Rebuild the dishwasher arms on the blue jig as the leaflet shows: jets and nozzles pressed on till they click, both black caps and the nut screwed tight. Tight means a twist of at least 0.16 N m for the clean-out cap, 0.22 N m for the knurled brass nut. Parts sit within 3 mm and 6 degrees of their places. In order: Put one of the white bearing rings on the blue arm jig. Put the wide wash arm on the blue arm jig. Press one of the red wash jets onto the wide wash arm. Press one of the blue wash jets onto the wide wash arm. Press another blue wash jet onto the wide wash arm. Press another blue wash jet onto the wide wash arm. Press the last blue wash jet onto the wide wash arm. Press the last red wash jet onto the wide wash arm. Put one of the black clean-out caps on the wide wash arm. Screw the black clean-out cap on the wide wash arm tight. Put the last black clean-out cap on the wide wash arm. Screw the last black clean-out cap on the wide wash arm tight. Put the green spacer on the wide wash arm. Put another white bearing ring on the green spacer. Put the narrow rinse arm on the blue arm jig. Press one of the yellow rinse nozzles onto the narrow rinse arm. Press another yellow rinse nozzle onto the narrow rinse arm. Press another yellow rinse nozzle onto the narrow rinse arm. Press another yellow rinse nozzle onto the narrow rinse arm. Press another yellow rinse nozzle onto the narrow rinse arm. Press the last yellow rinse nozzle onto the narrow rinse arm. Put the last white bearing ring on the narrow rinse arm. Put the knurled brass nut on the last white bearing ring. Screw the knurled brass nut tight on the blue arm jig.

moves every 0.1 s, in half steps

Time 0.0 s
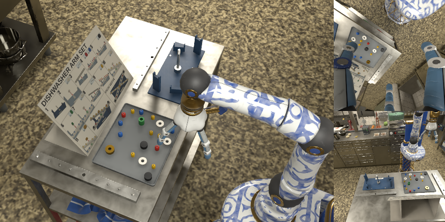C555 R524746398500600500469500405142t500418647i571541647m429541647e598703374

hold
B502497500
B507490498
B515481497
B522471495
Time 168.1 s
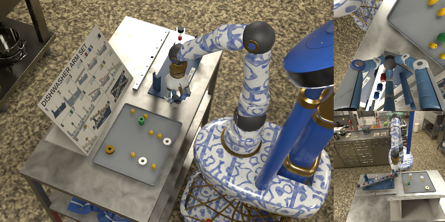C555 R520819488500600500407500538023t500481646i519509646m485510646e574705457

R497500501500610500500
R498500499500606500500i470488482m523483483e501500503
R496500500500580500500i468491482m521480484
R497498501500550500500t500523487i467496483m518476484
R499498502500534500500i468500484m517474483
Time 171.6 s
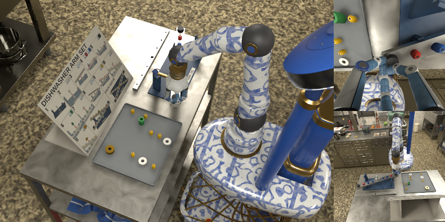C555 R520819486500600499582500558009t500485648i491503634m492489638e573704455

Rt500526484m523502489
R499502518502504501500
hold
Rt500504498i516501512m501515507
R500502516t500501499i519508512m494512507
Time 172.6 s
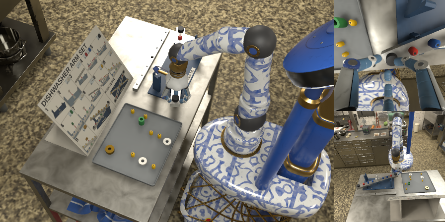C555 R519816486500600500586500552041t500471645i521514644m472514646e574704452

R499488506500480500500t500501501i522507503m503500500
R501490505500472500500i496497500m504496500
R501492503500468500500i486494499m503497500
R501494503500464500500i486494499
R500494504500464500500i492497499
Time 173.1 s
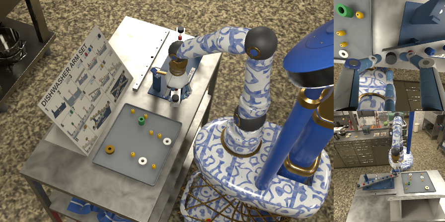C555 R519814487500600500570500572043t500472646i528515647m475515646e575704451

R500496504500464500500
R501496503500464500500
R501494503500464500500
R501494503500464500500
R500494504500464500500
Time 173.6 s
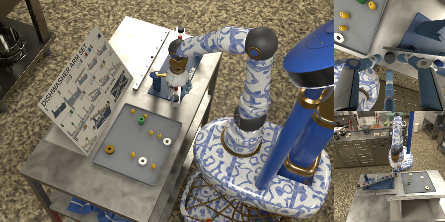C555 R519812488500600500543500590041t500472646i525514646m476514647e575704450

R500494504500466500500
R501496503500478500500
hold
hold
R499512497
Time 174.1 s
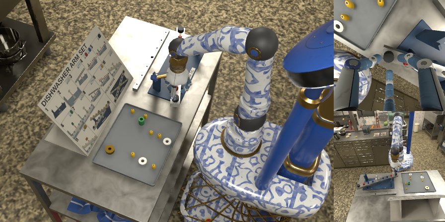C555 R519812488500600500527500596041t500472646i525514646m476514647e575704450

R500524496
R502530497
R501528498
R501522498
R500516500
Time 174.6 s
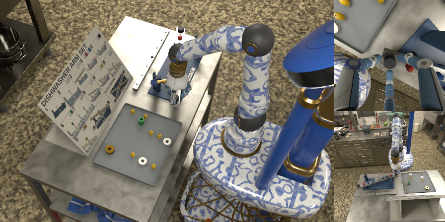C555 R520818487500600500527500596041t500472646i525514646m476514647e573704455

R500508500
hold
hold
Rt500504500i496498500m504497500
hold
Rt500504500i496498500m504497500
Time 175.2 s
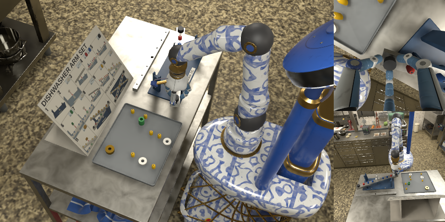C555 R520819487500600500527500596035t500475646i522513646m478513647e573704455

Rt500504500i496498500m504497500
Rt500504500i496498500m504498500
Rt500504500i496498500m504498500
Rt500504500i501500500m500500499
Rt500504498i494496497m507496497
Rt500512494i483490491m518490490
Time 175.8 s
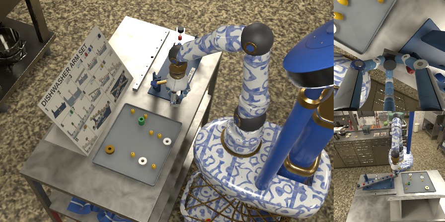C555 R520819487500600500527500596027t500480647i519511647m482511647e573704455

Rt500520489i473484483m527484483
Rt500521488i472484481m528484481
Ri473484482
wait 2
R500498500500508500500
R500498500500516500500
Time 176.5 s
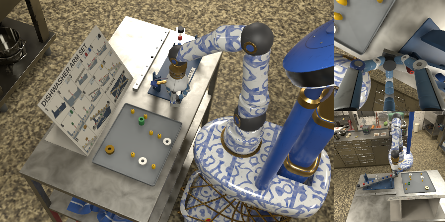C555 R520820488500600500528500596022t500481645i517511646m484509646e572704455

R500498500500520500500
R500500500500522500500
R498500499500522500500
R498498499499520502500i472487483m524482483
R497498501499522502500
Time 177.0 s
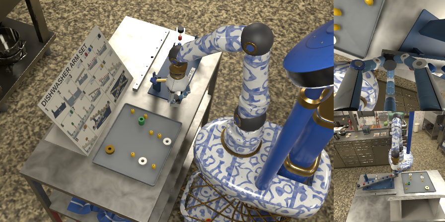C555 R520820487500600500546500589023t500481645i519508646m486512645e572704455

R497498501500522500500i470489482m522480483
R497498501498516499500
R497498501498512499500i469491482m521478483
R500500500500496500500
Ri468493482m520477483
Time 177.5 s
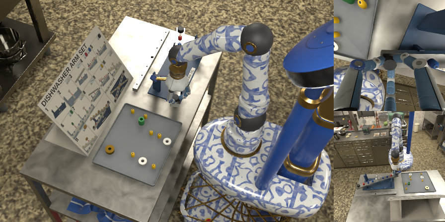C555 R520820487501600500554500584023t500481645i520507646m487512645e572704455

hold
Ri468493482m520476483
hold
R499500502500500500500t500511495i484494493m512489493
R499500502500496500500t500501500i499500500m501500500
R498498499t500499500i501500500m500501500
Rt500499500i501501500m499501500
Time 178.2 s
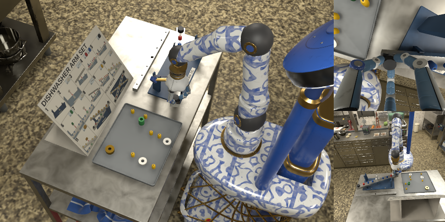C555 R520820487500600501551499586026t500479646i521507646m485513646e572704455

Rt500499499i501501499m498500499
Rt500498499i501501499m498500499
R498490499t500494500i504504500m493501500
R495476497i503505501m491501501
R484470491500498500500t500496501i501504501m494500501
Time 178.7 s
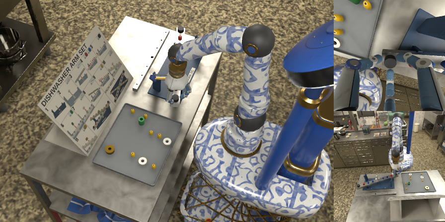C555 R519817487500600500551499586037t500474646i525511646m479515646e573704453

R470474485500496500500
R450486475500494500500i500501500
R429498463499490502500i500501500
R418508454499488502500
R413516454499486502500
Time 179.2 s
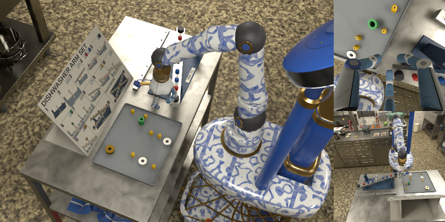C555 R502815478500600501544499590040t500472646i524514646m476514646e568706458

R413522454499486502500
R417526456499486502500
R430528461499490502500
R452530474499494502500
R478524487
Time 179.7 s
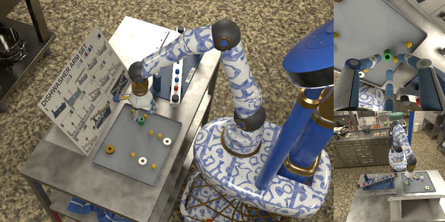C555 R485822469500600500535500594040t500472646i524514646m476514646e552712467

R493510496501498503500
R498502499
hold
hold
R504510498
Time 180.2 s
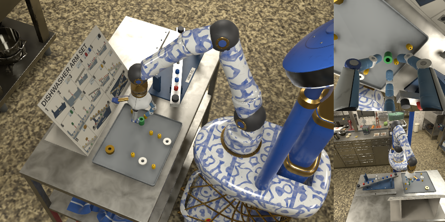C555 R484823469499600500535500594040t500472646i524514646m476514646e550713467

R507522495e494506510
R506530497
R503530499t500502500i498499500m502498500
R501526498t500505500i496498500m504497500
R501520498i496498500
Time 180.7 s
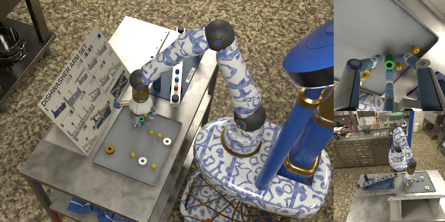C555 R485830468500600500535500594034t500476646i522513646m478512647e548715470

Rt500505500i496498500m504498500
Rt500505500i496498500m504498500
Rt500505500i496498500m504498500
R500500500t500505500i496498500m504497500
Rt500505500i496498500m504497500
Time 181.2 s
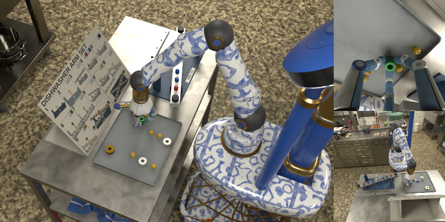C555 R485831468499600500535500594021t500483647i517510647m484509647e547716470

Rt500505500i496497500m504497500
Rt500502499i496498498m504498498
Rt500507496i490494494m510494494
Rt500512493i485491490m516491490
Ri484491491
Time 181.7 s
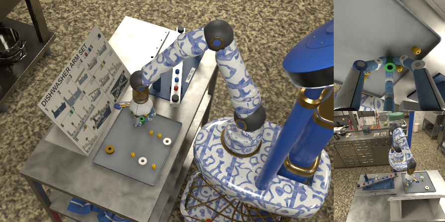C555 R485831468499600500535500594017t500485646i515509646m485508646e547716470

R500496500t500512494i485492492
R499478502
R501460503
R505446507
R508440514
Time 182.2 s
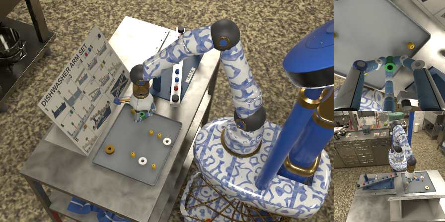C555 R486822469499600500535500594017t500485646i515509646m485508646e551713468

R513438526
R518442536
R524446546
R529450554
R536452565
